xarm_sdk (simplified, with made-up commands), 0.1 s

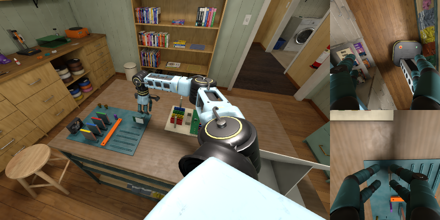R 508 -449 121, -1 0 -100, -34 94 0, 18, tips 19 -17 131, 19 17 131, -19 17 131, -19 -17 131. L 300 357 231, 0 0 -100, 0 -100 0, 112, tips 19 66 131, 19 -66 131, -19 -66 131, -19 66 131. Base. Head -55 44. Camera 100 -68 660, 41 -59 -70, -82 -57 0
right.set_servo_cartesian([508.4, -449.4, 121.0, 179.8, -0.4, -160.1])
right.set_gripper_position(136)
right.move_thumb(18.8, -17.0, 131.3)
right.move_index(18.6, 17.0, 131.0)
right.move_middle(-18.6, 16.8, 130.8)
right.move_ring(-18.6, -16.6, 130.6)
left.set_servo_cartesian([300.0, 357.2, 230.8, -179.9, -0.2, 0.0])
left.set_gripper_position(850)
left.move_thumb(18.6, 66.1, 131.0)
left.move_index(18.6, -66.1, 131.0)
left.move_middle(-18.6, -66.1, 131.0)
left.move_ring(-18.6, 66.1, 131.0)
base.move(0.0, 0.0, 0.0)
head.move(-54.9, 44.0)

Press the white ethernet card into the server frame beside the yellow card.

right.set_servo_cartesian([546.0, -419.3, 99.8, 179.9, -0.4, -159.7])
right.set_gripper_position(133)
right.move_index(18.6, 17.1, 130.9)
right.move_middle(-18.6, 16.0, 130.8)
right.move_ring(-18.6, -15.8, 130.5)
left.set_servo_cartesian([300.1, 357.4, 230.6, -179.9, -0.1, 0.0])
base.move(0.2, 0.1, 0.0)
